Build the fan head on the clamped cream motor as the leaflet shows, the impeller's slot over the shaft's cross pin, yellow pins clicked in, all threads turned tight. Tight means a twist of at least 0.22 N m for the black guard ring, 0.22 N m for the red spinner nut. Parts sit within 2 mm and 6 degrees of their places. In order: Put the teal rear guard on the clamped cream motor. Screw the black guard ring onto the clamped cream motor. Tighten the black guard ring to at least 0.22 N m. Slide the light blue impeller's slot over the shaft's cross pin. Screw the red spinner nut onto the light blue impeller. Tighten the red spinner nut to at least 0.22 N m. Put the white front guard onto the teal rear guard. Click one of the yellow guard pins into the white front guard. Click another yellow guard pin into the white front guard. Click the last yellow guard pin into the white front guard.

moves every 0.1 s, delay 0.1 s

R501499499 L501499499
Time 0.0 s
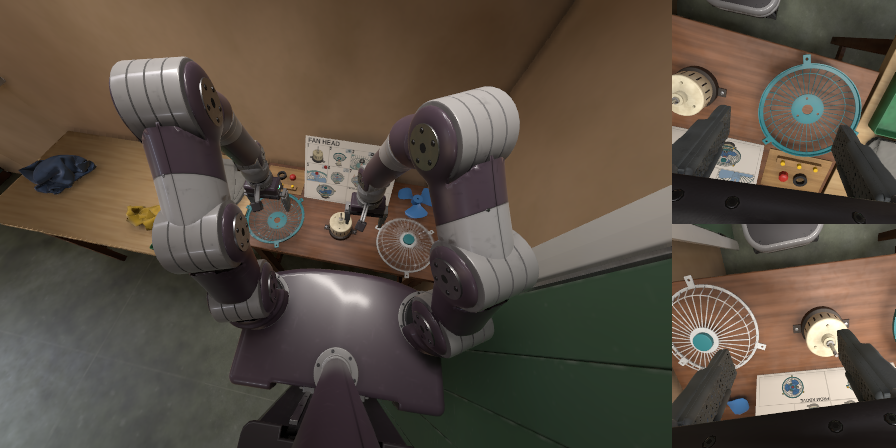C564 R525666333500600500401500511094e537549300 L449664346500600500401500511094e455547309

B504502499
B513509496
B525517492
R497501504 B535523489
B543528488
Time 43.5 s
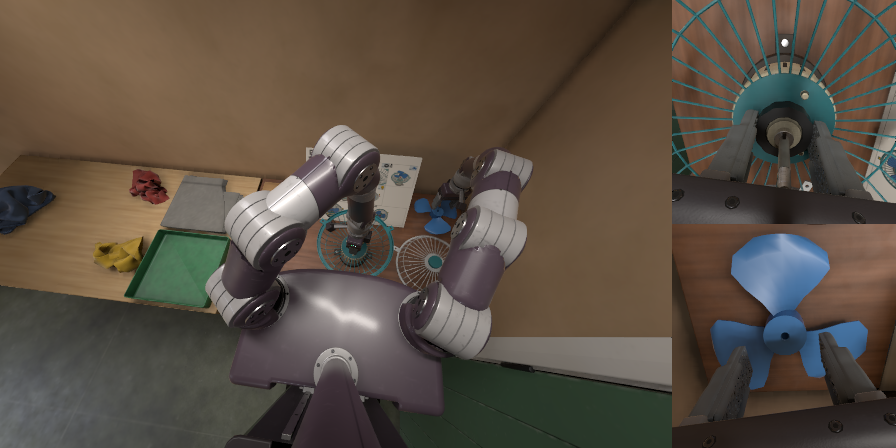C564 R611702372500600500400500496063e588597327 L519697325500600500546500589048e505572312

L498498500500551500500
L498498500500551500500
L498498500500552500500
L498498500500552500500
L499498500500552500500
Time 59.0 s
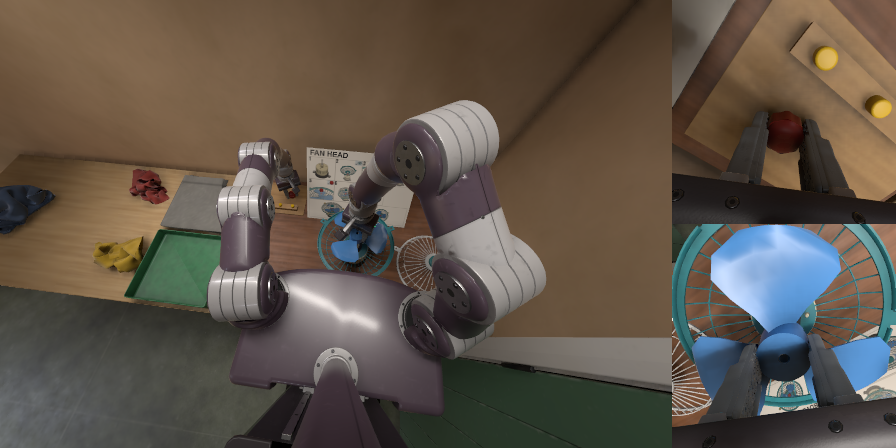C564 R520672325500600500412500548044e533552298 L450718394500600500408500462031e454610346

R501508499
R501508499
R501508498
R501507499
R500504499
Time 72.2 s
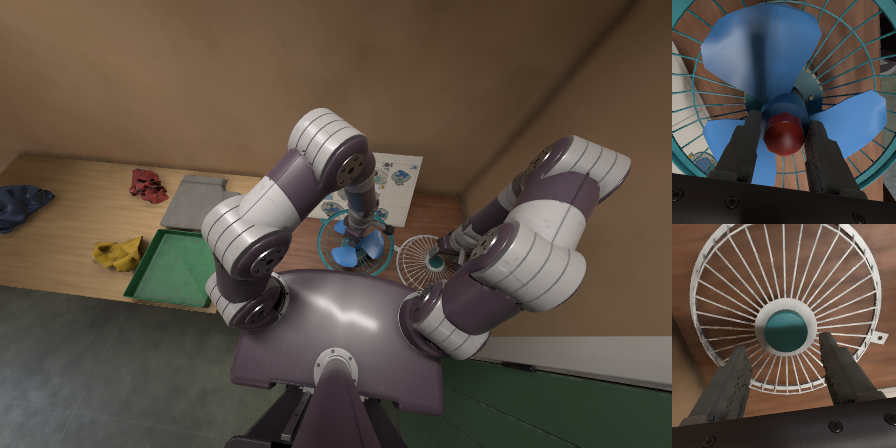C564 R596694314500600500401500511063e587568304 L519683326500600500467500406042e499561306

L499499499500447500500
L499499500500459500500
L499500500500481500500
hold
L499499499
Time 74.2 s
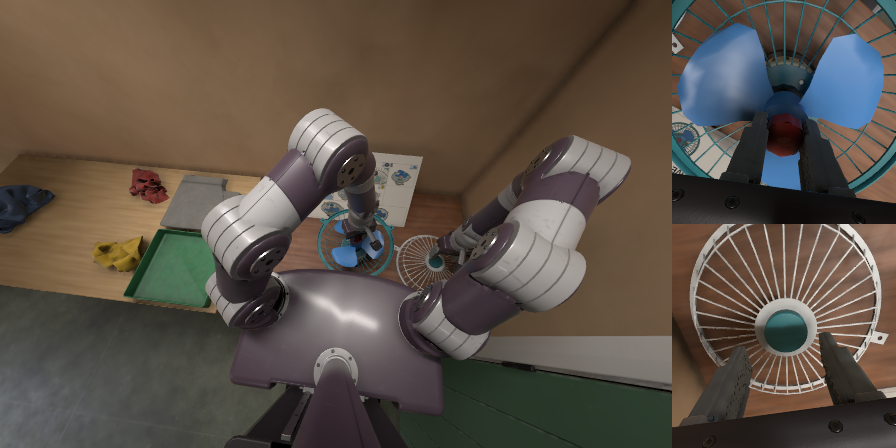C564 R596694314500600500401500511063e587568304 L520683326500600501400500499031e499561306

L499499500500553501500
L499499500500554501500
L499499500500554501500
L499498500500553501500
L499498500500553501500
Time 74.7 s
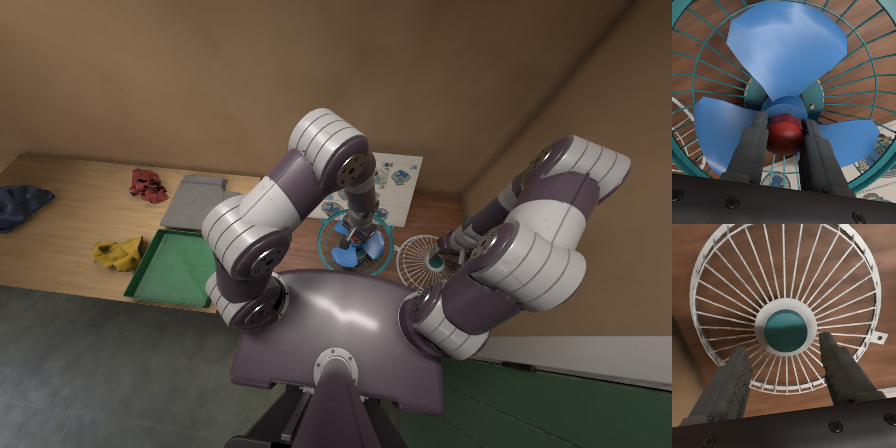C564 R596694314500600500401500511063e588568304 L520683326500600500440500580031e500561306

L499498500500554500500
L499498500500554500500e502498501
Re499501498 L499498500500553500500e503498501
L499498500500553500500
L499498499500553500500
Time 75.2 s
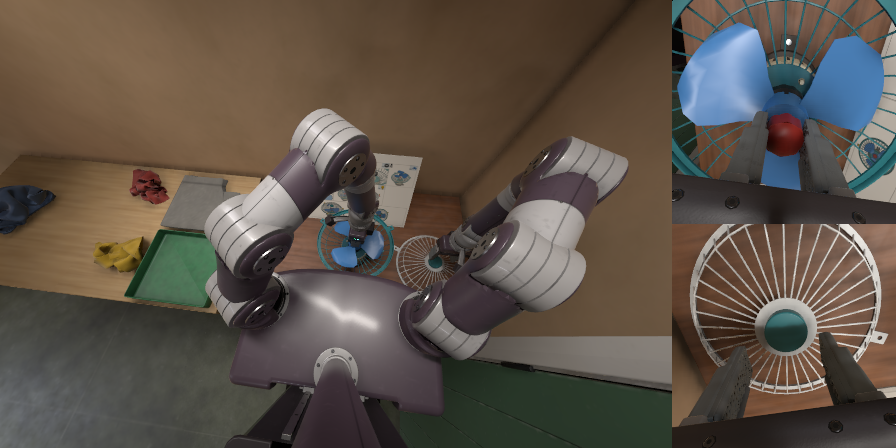C564 R596694314500600500401500511063e587569303 L519684326500600500538500593031e500561307

L499498499500553500500
L499498499500554500500
L499498499500554500500
L499498499500553500500
L499498499500553500500
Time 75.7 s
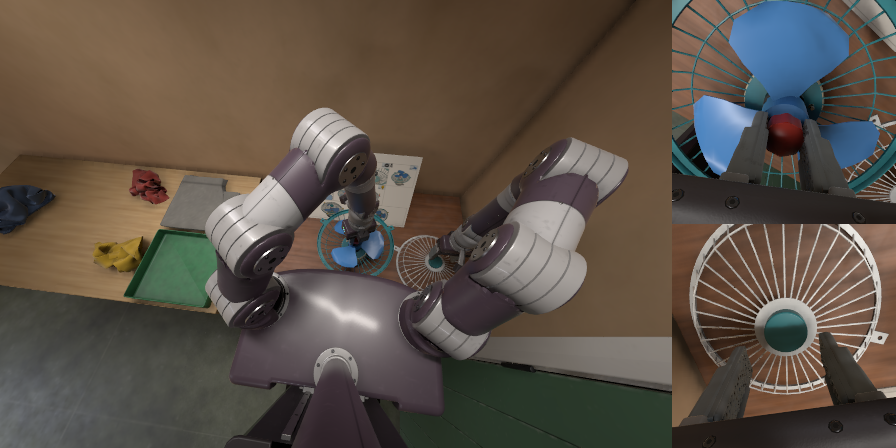C564 R596694314500600500401500511063e587569303 L520684326500600500599500515031e500561307

L499498499500541500500
L499498499500519500500
hold
hold
hold
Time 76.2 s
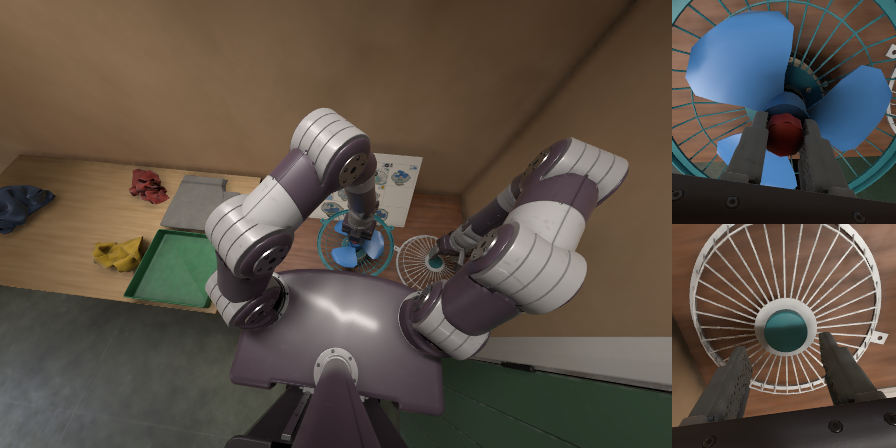C564 R595694314500600500401500511063e587569303 L519684326500600500595500467031e500561306

hold
L499497499
hold
hold
L498497499500500500511
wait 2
L499499499
L499499499500489500500
L499500499500468500500
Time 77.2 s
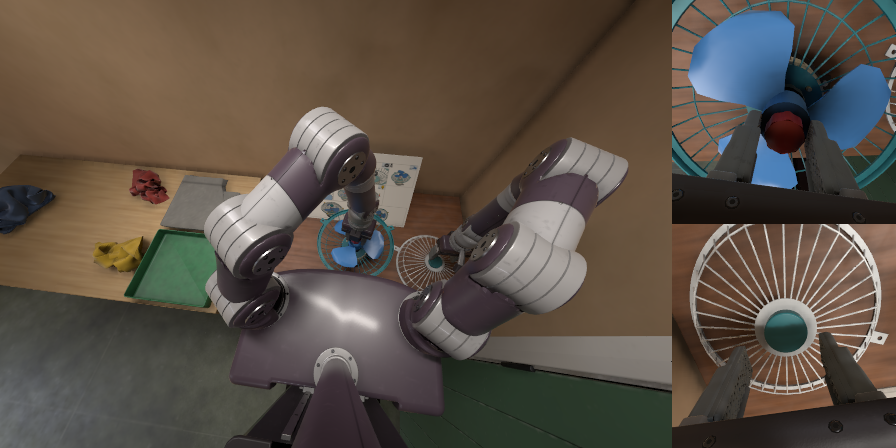C564 R596694314500600500401500511063e587569303 L520683326500600500595500470042e500561306

L499500499500453500500
L499499499500449500500
L499499499500450500500
L498499499500450500500
L499499499500449500500
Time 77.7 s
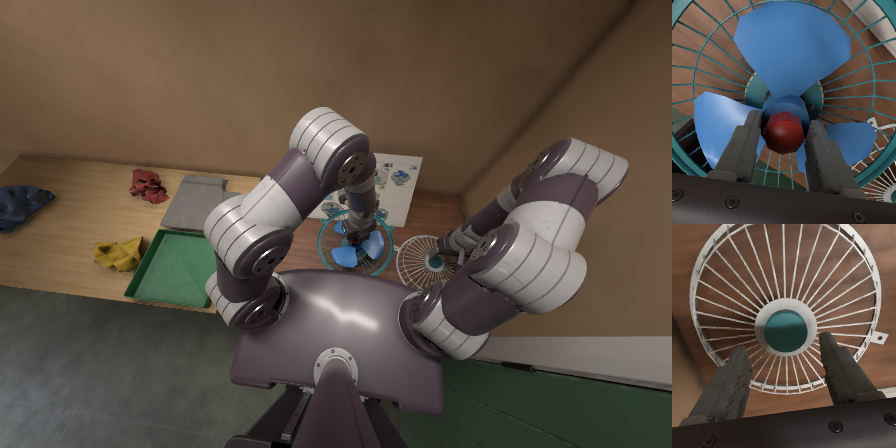C564 R595694314500600500401500511063e587569303 L519683326500600500583500555042e500561307

L499499499500449500500
L499499499500450500500
L499499499500450500500
L499500500500449500500
L499500500500449500500
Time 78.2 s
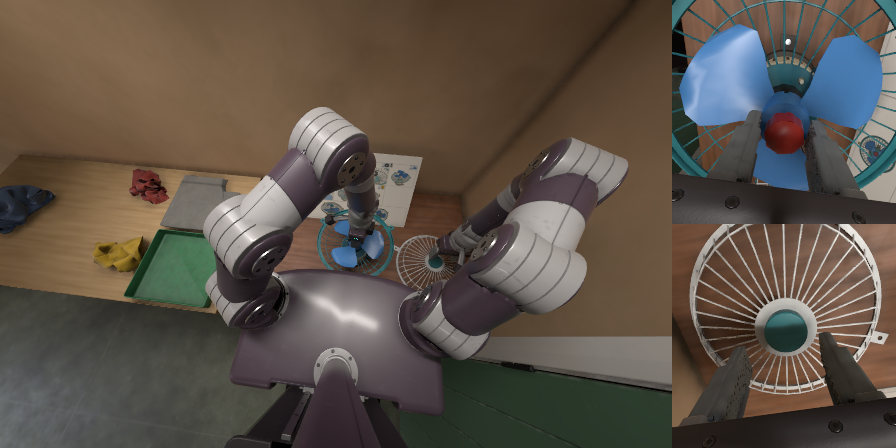C564 R595694314500600500401500511063e587569303 L519683326500600500500500600042e500561307

L499499499500450500500
L499499499500450500500
L499499499500449500500
L499499499500449500500
L499499499500450500500
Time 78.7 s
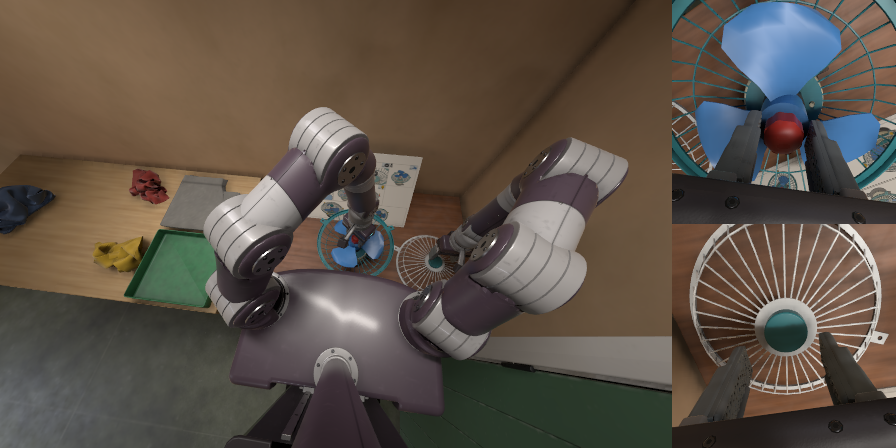C564 R595694314500600500401500511063e587569303 L519683326500600500417500556042e500561306

L499499499500450500500
L499499499500449500500
L499499499501449500500
L498499499501450500500
L499500499500450500500
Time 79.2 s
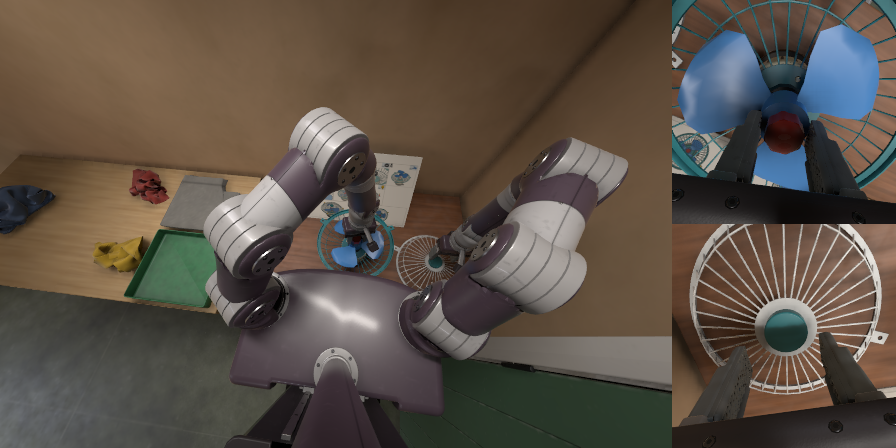C564 R595694314500600500401500511063e587569303 L519683326499600501408500462042e500561306

L499500499500449500500
L499499499500450500500
L499499499501450499500
L498499499501449500500
L498499499500449500500
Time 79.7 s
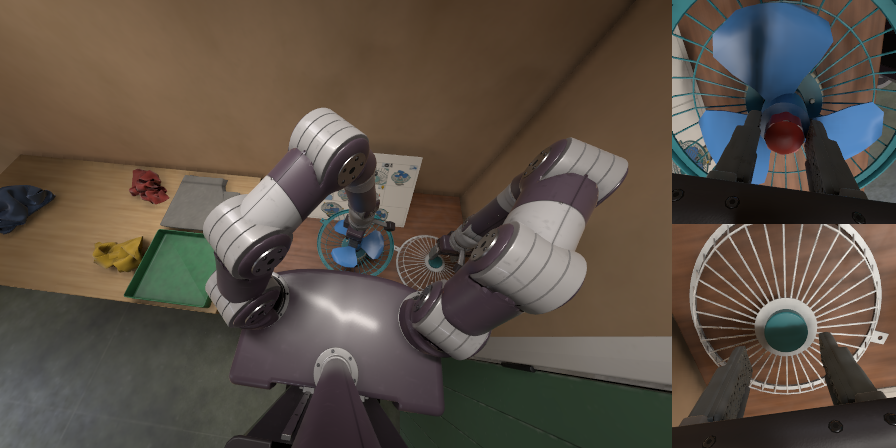C564 R595694314500600500401500511063e587569303 L519683326500600500480500402042e500561306

L499499500500450500500
L499499499500462500500
L499499499501482500500
hold
hold
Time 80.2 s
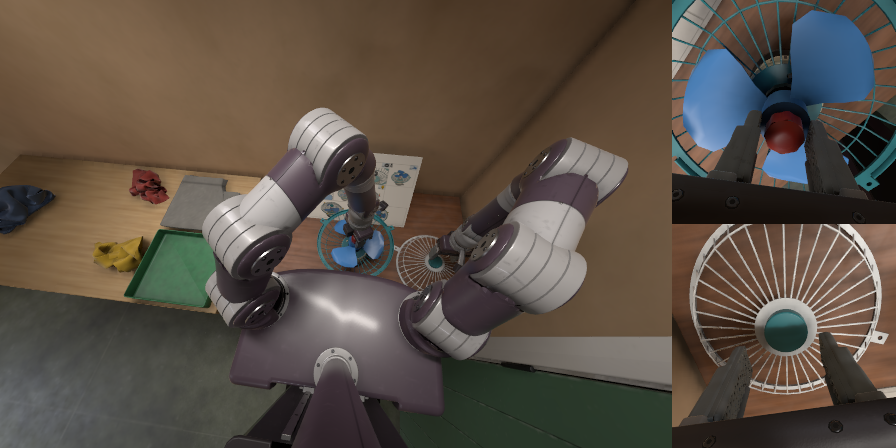C564 R596694314500600500401500511063e587569303 L519683326499600501544501410042e499561306

L499500499500501500460
L499500499500501500460
L499499499500500500462
hold
L499499499500512499500
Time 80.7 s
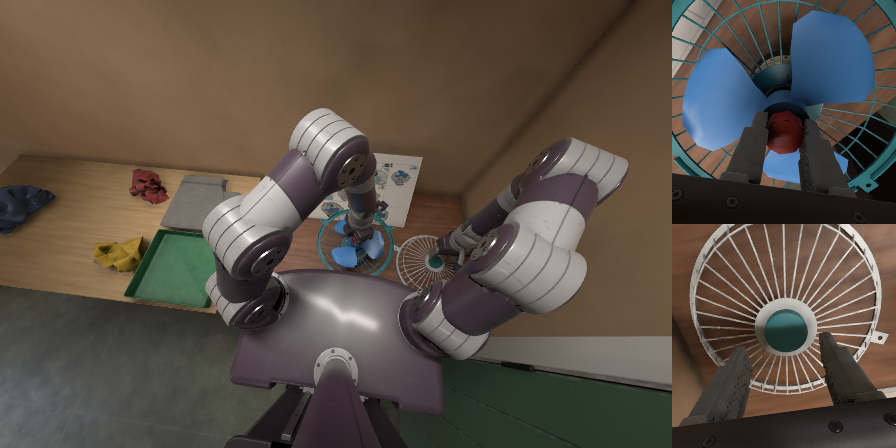C564 R596694314500600500401500511063e587569303 L519683326499600500544501410031e500561306

L499499499500533500500
L499499499500547500500
L499499499500551500500
L499499499500552500500
L499499499499551500500
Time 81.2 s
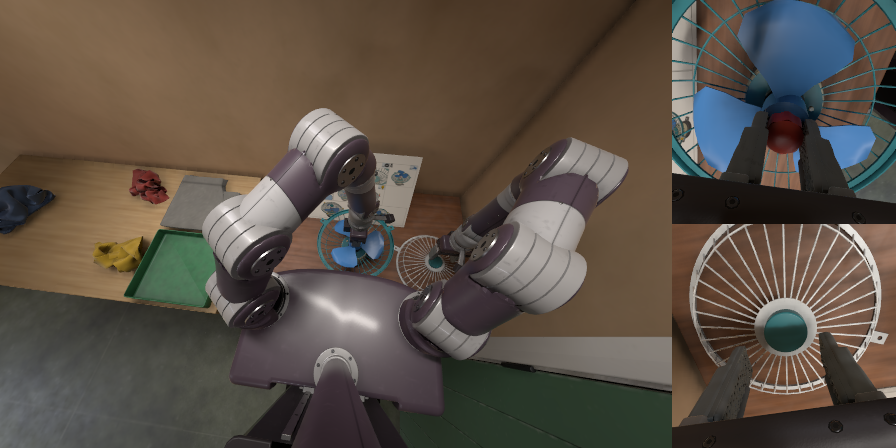C564 R596694314500600500401500511063e587569303 L519683326500600501472501404031e500561306

L499499499499551500500
L499499499500552500500
L499499499500552500500
L499499499499551500500
L499499499500551501500
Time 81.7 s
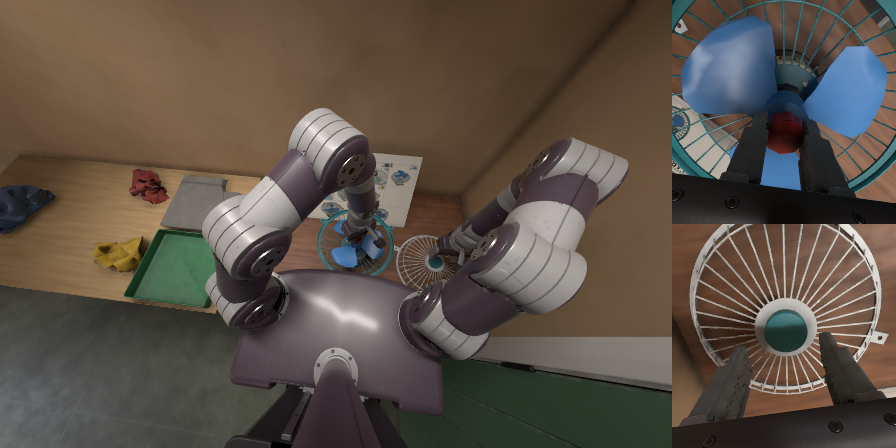C564 R596694314500600500401500511063e587569303 L519683326500600501404500472031e499561306

L499499499500552501500
L498499499499552501500
L498499499500551501500
L498499499500551501500
L498499499500552501500
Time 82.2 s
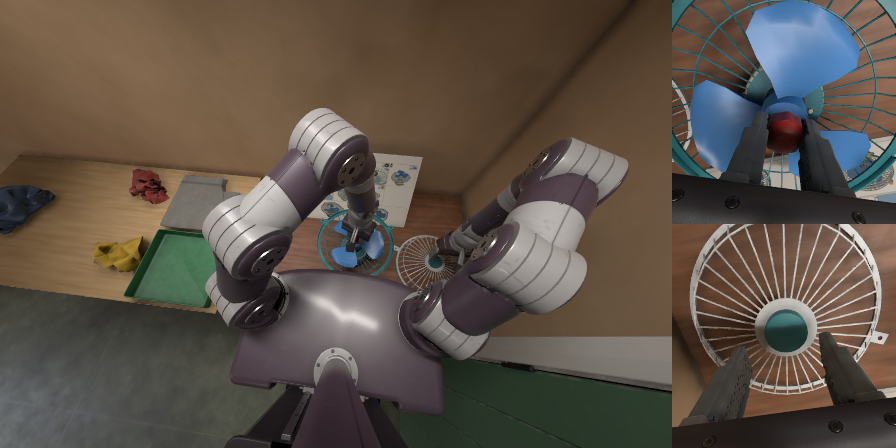C564 R595694314500600500401500511063e587569303 L519683326500600501424500565031e499561306

L498498499500552501500
L498498499500551501500
L498498499500551501500
L498498499500551501500
L498498499500551500500
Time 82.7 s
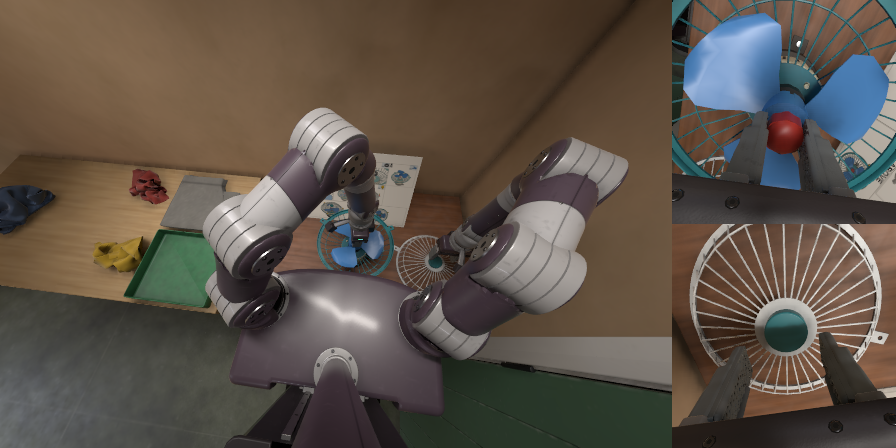C564 R595694314500600500401500511063e587569303 L519683326500600500514500599031e499561306

L498498499500552500500
L498498499500552500500
L498498499500552500500
L498498499500551500500
L498498500500551500500
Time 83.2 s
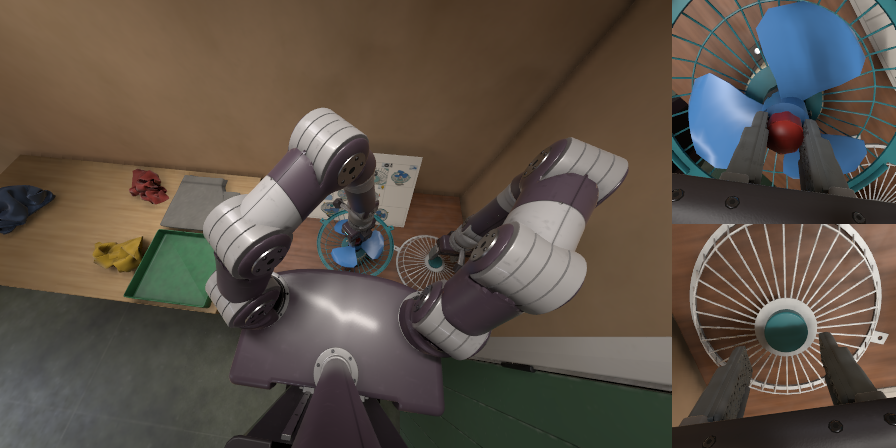C564 R595694314500600500401500511063e587569303 L519683326500600500591500542031e499561306

L498498500500552500500
L498498500500552500500
L499498500500540500500
L499498500500518500500
hold
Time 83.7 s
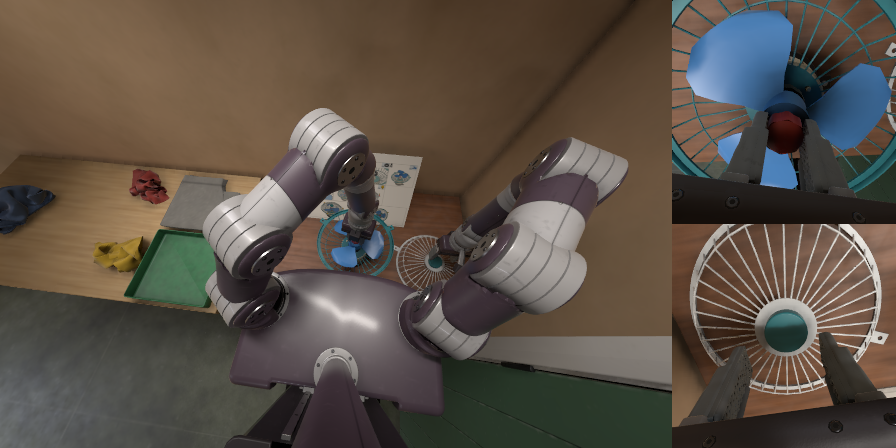C564 R595694314500600500401500511063e587569303 L519683326500600500591500459031e500561306

hold
L499498500500500500511
hold
hold
hold
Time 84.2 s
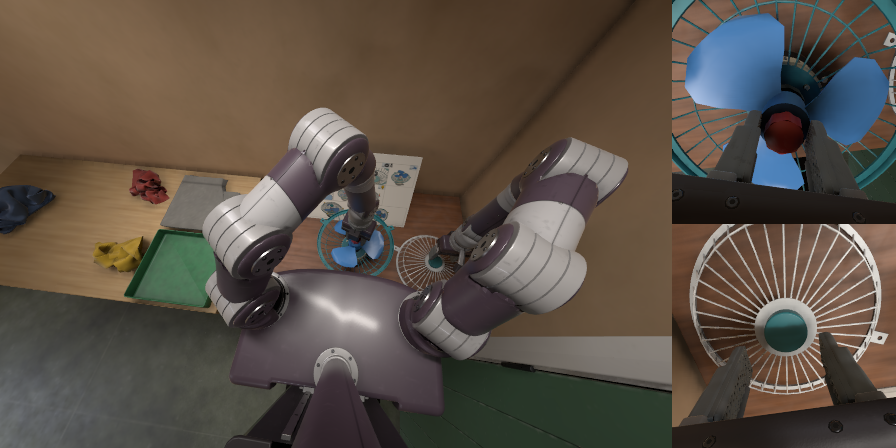C564 R596694314500600500401500511063e587569303 L519683326500600500591500458042e500561306

L499499498500496500500
L498499498500478500500
L498499499500459500500
L499499500501451500500
L499500500501449500500
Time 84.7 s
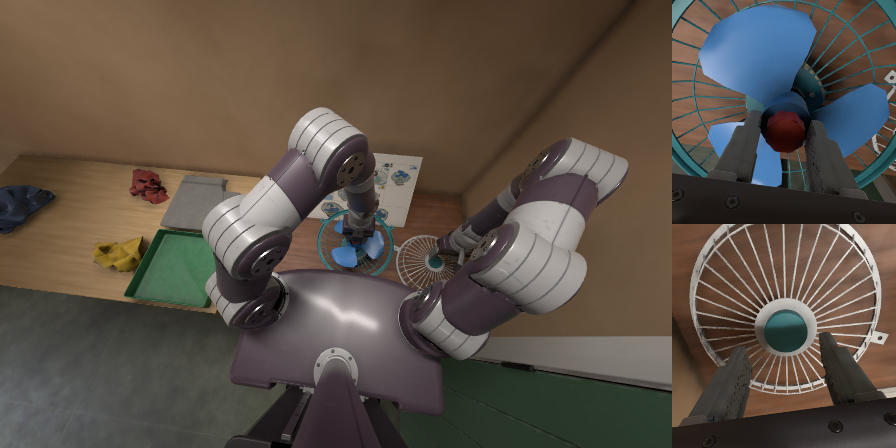C564 R596694314500600500401500511063e587569303 L519683326500600501600500510042e499561306

L499500499500449500500
L499499499500449500500
L499499499500450500500
L499499499500450500500
L499499499500450500500
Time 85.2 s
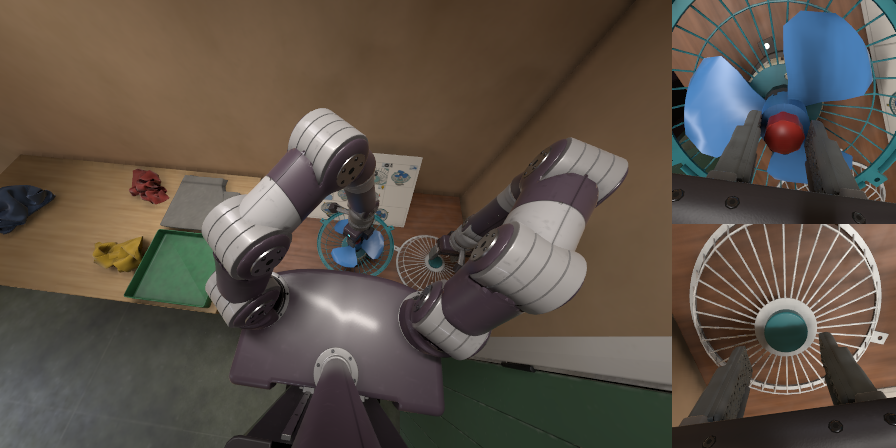C564 R595694314500600500401500511063e587569303 L519683326500600500547500588042e499561306

L499499499500449500500
L499499499500449500500
L499499499500450500500
L499499499501450500500
L499499499501449500500
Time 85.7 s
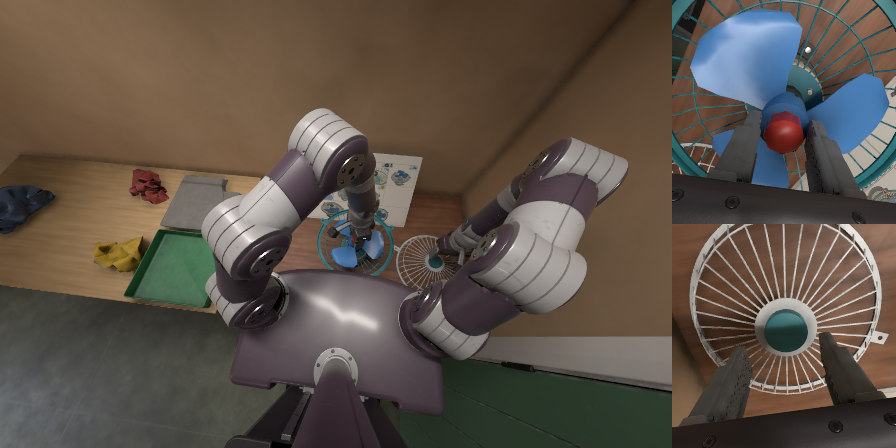C564 R596694314500600500401500511063e587569303 L519683326499600501453499588042e499561306

L499499499500449500500
L499500499500449500500
L499500499500450499500
L499499499500450499500
L498499499500450500500
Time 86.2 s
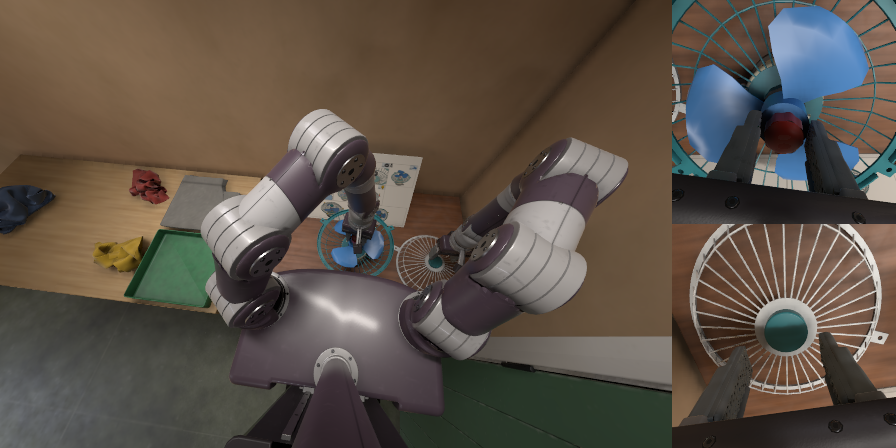C564 R596694314500600500401500511063e587569303 L519683326500600500400500500042e499561306

L499499499500449500500
L499499499501449500500
L499499500501450500500
L499499499500450500500
L499499499500449500500
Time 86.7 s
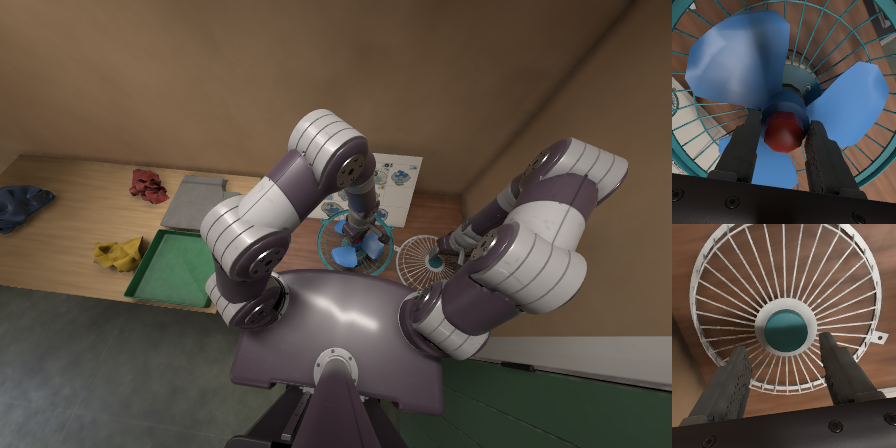C564 R596694314500600500401500511063e587569303 L519683326499600500437500423042e499561306

L499500499501450500500
L499500499501450499500
L499499499501450499500
L499499499500453500500
L499499499500471500500
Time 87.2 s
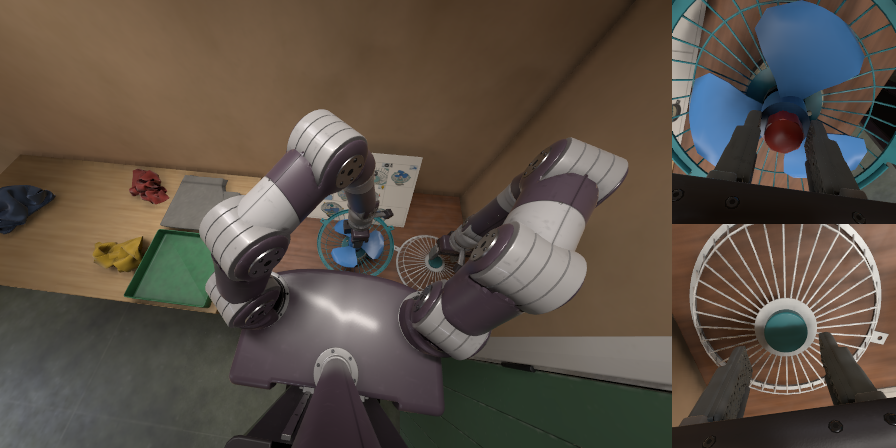C564 R596694314500600500401500511063e587569303 L519683326500600500527500404042e499561306

hold
L499499499500499500500
L499499499500500500460
L498499499500500500460
L498500500500501500460
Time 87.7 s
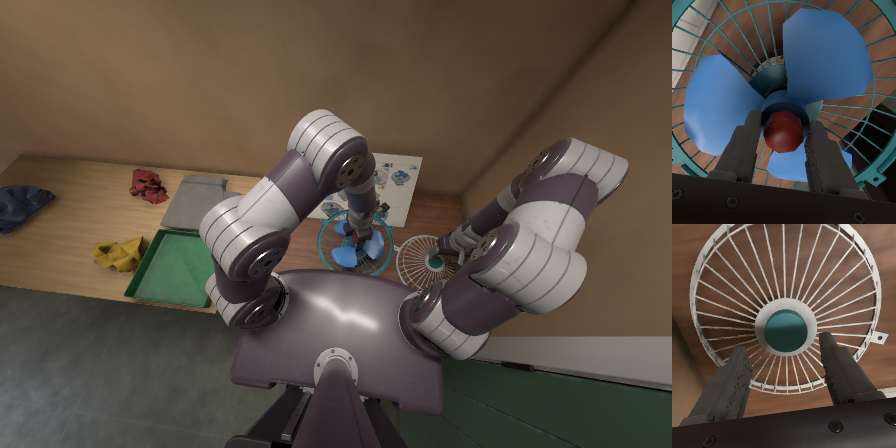C564 R595694314500600500401500511063e587569303 L519683326500600500535500406031e499561306

L499500499500501500490
L499500499500504500490
L499500499500522500490
L499500499500541500500
L499500499500549500500
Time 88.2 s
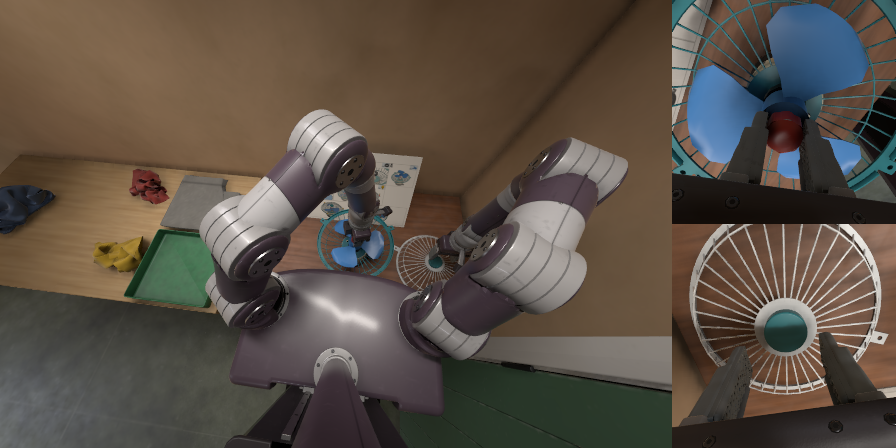C564 R596694314500600500401500511063e587569303 L520683326500600500502500400031e499561306

L499500499500550500500
L499500499500550500500
L499500499500551500500
L499499499500551500500
L499499499499550500500
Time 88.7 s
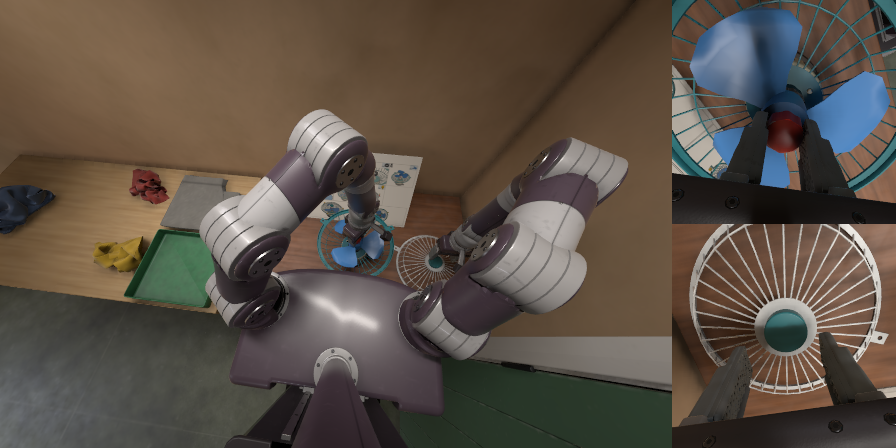C564 R596694314500600500401500511063e587569303 L519683326500600501418500442031e499561306

L499499499499550500500e502499502
L499499499500550500500
L499499499500551500500
L498499499500551501500
L498499499500550501500
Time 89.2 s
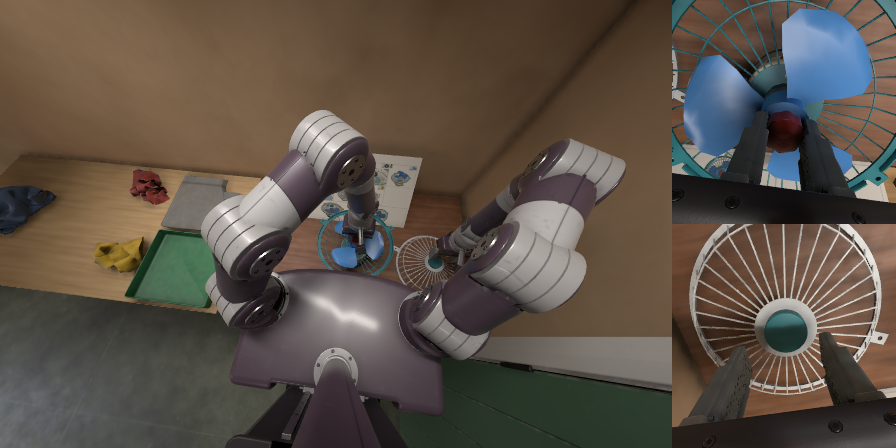C564 R595695314500600500401500511063e587569304 L519684326500600501407500536031e499562306

L498499499500550501500
L498499499500551501500
L498499499500551501500
L498499499500551501500
L498499499500550501500
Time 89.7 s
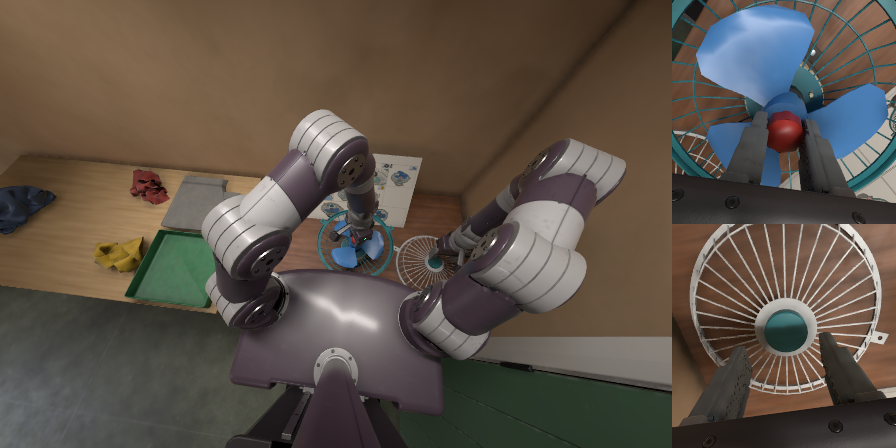C564 R595695314500600500401500511063e587569304 L519684326500600500487500599031e499562306

L498499499500550501500
L498499499500550501500
L498499499500551501500
L498499499500551500500
L498499499500550500500
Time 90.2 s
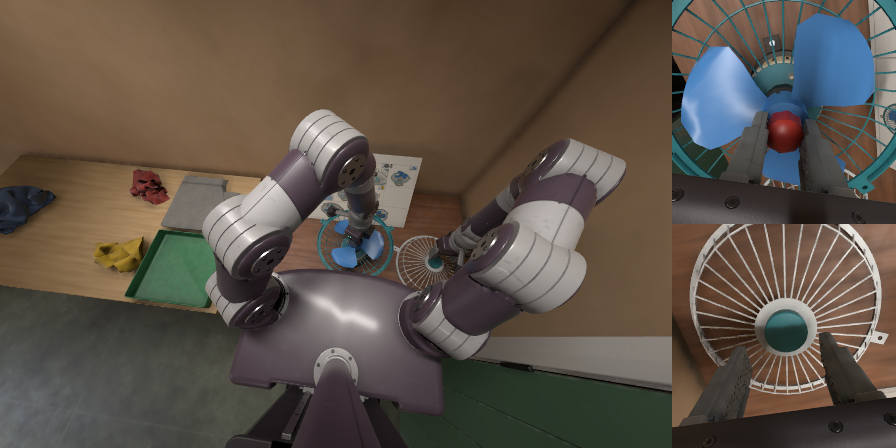C564 R595695314500600500401500511063e587569304 L519684326500600500568500573031e500562306

L498499499500550500500
L498499499500551500500
L498499499500551500500
L498499499500550500500
L498499499500547500500
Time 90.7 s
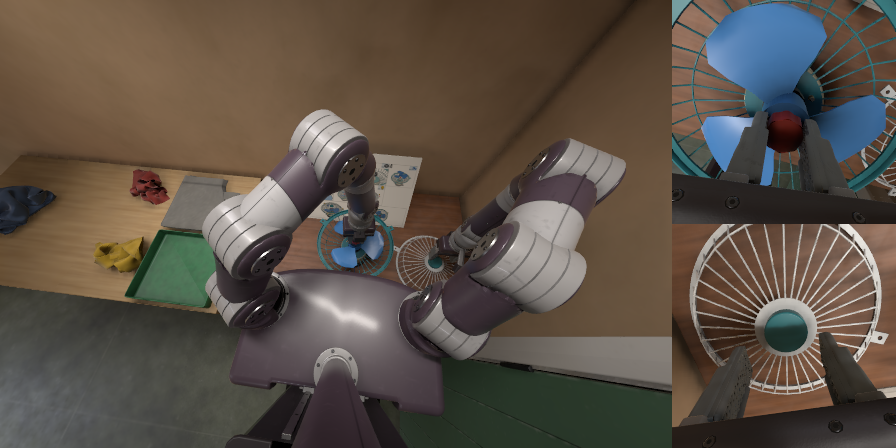C564 R595695314500600500401500511063e587569304 L519684326500600500599500484031e499562306

L499499499500529500500
L499499499500510500500
hold
hold
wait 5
L499500499500500500511
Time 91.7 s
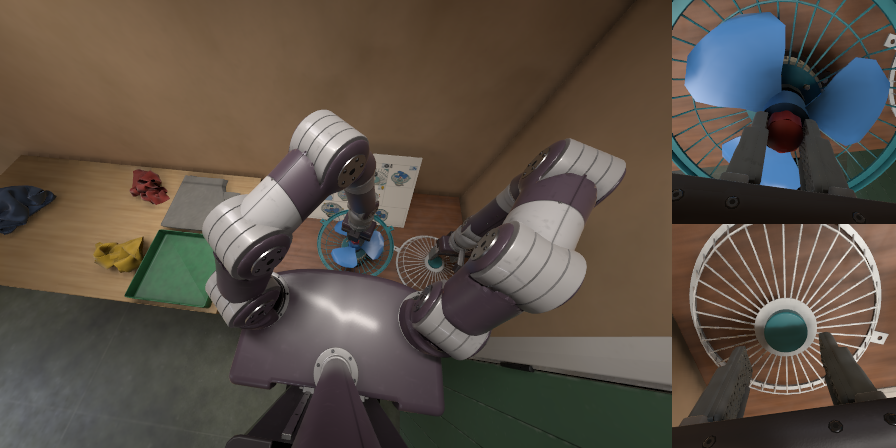C564 R595695314500600500401500511063e587569304 L519684326500600500591500459031e500562306

hold
hold
L499499500
L499499500500488500500
L499499499500467500500
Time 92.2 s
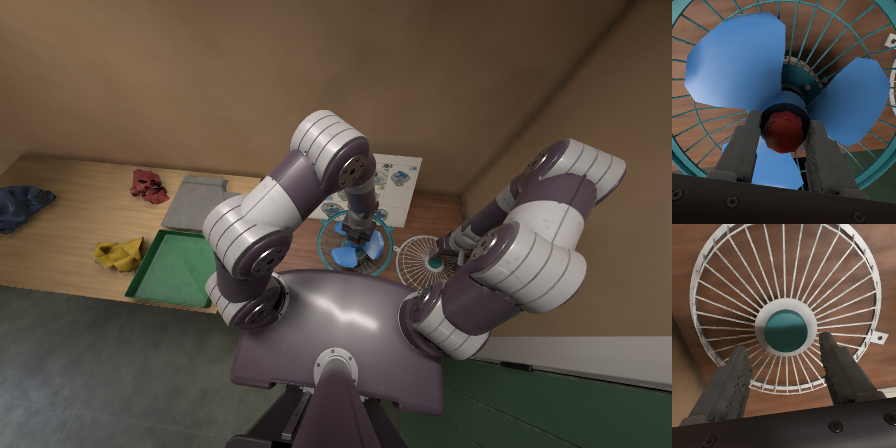C564 R596695314500600500401500511063e587569304 L519684326500600500594500466042e500562307

L498499499500453500500
L498499499501450500500
L499499499501450500500
L500499499500449500500
L499499500500449500500
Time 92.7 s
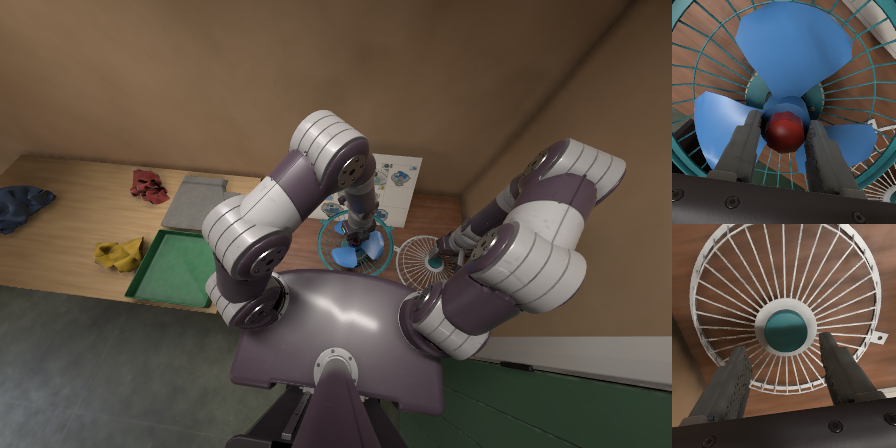C564 R596695314500600500401500511063e587569304 L519684326500600500582500557042e500562306

L499500500500450500500
L499500499500449500500
L499499499500449500500
L499499499500450500500
L499499499500450500500
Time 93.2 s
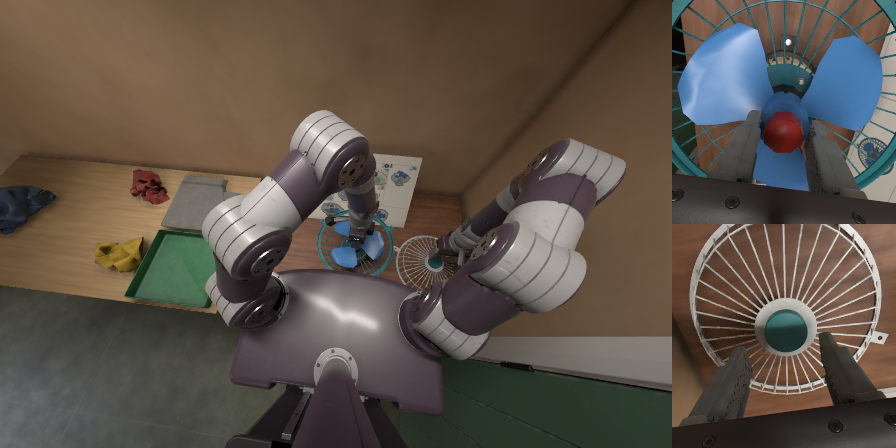C564 R596695314500600500401500511063e587569304 L520684326500600500499500600042e500562306

L498499499500449500500
L498499499500449500500
L499499499501450500500
L499499499501450500500
L499500499500449500500
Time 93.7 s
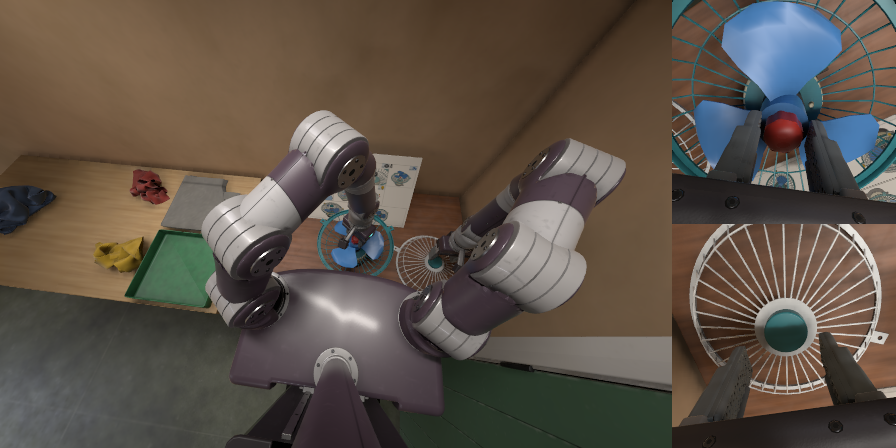C564 R596695314500600500401500511063e587569304 L519684326499600501416499555042e500562306

L499500499500449499500
L499499499500450499500
L499499499500449500500
L499499499500449500500
L499499499500450500500
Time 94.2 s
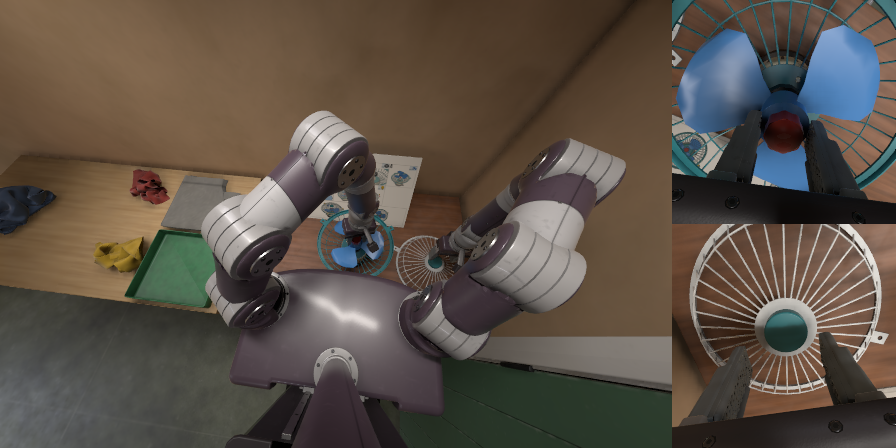C564 R596695314500600500401500511063e587569304 L519684326500600500408500460042e500562306

L499499499501450500500
L499499499501450500500
L499499499500449500500
L499499499500449500500
L499500499501450500500
